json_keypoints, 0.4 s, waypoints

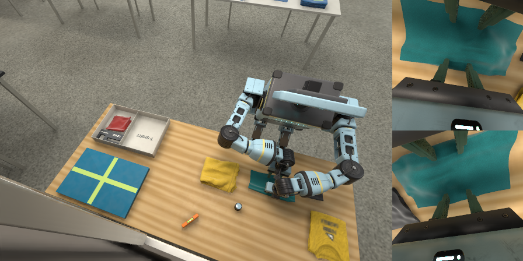R 443 -6 34, 13 1 -99, -2 -100 -1, 40. L 536 -6 31, -15 1 -99, 2 100 0, 40. Base. Camera 939 -294 1136, -51 -18 -84, -31 95 -2
{"right": {"points": [427.3, -7.5, 152.4, 443.8, 23.7, 33.8, 442.9, -36.5, 33.2]}, "left": {"points": [553.2, -7.2, 149.9, 536.1, 23.7, 31.3, 535.0, -36.6, 31.1]}, "base": [0.0, 0.0, 0.000]}

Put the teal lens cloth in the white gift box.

{"right": {"points": [427.7, -7.1, 136.2, 444.6, 23.6, 17.5, 444.0, -36.6, 17.1]}, "left": {"points": [552.3, -7.2, 134.5, 535.0, 23.7, 15.9, 534.2, -36.6, 15.7]}, "base": [0.0, 0.1, 0.000]}
